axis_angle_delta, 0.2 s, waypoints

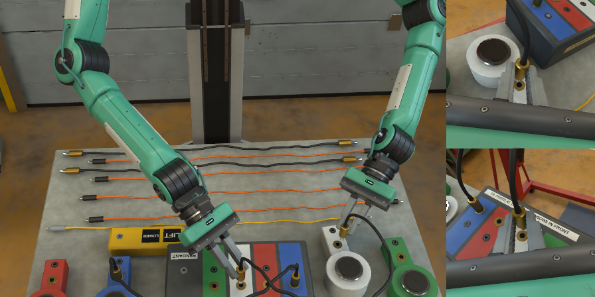R 783 11 147, 66 54 -52, 64 -77 0, 15. L 663 256 100, 66 -55 -51, -64 -77 -1, 15. Base. Camera 1355 -41 1108, -68 3 -73, 5 100 0

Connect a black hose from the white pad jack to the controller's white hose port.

right position: -0.1 -0.1 -0.1; rotation: -0.37 -0.52 0.77 0.3; gripper: 0.0
left position: -0.1 0.0 0.0; rotation: 0.57 -0.81 -0.16 0.2; gripper: 0.0
base: 0.0 0.0 0.0
